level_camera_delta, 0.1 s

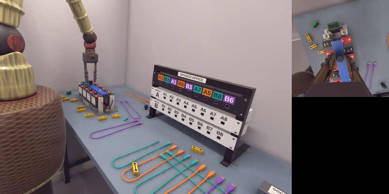R -357 293 1113, 0 100 0, 87 0 49, 36. Base. Camera 440, 3 33 94, 100 -9 0

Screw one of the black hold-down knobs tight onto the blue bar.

R500500500501442501500 B500500500
